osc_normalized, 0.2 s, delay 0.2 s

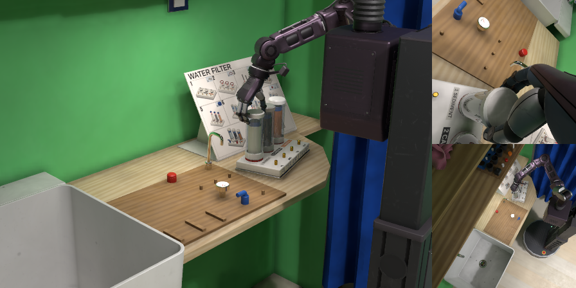R 458 -193 175, -3 -32 -95, 35 89 -31, 52, tips 12 6 104, 20 71 105, 5 70 105, -8 34 51, -17 33 46. Base. Camera -451 1211 733, 56 -75 -36, -80 -60 0

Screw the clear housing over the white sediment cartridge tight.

[0.003, -0.003, -0.002, 0.007, -0.002, -0.621, 0.09, 0.000, 0.000, 0.000, 0.000, 0.000, 0.000, 0.000, 0.000, 0.000, 0.000, 0.000, 0.000, -0.002, 0.002, -0.006, 0.000, 0.000, 0.000]
